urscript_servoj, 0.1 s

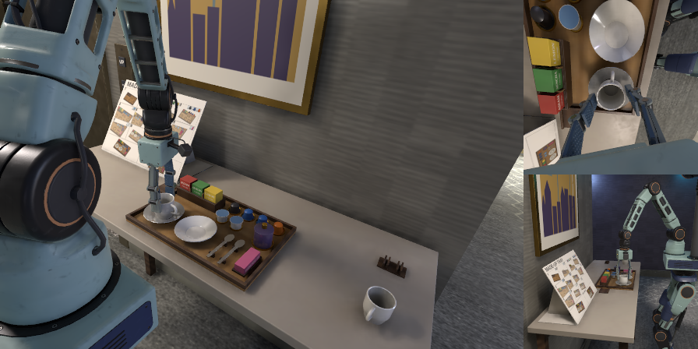R joints -24 30 8 122 -9 28 -72, 377 211 71, 1 0 -100, -93 -36 -1, 64. Torso joints 410. Base. Camera -70 -339 521, 77 43 -46, 53 -84 10
servoj([-0.4226, 0.5164, 0.1437, 2.1319, -0.1545, 0.4929, -1.2566])
rq_move(136)
set_torso([0.410])
set_base([0.000, 0.000, 0.0000])

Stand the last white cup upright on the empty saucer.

servoj([-0.4074, 0.4582, 0.1588, 2.1295, -0.1376, 0.5539, -1.2603])
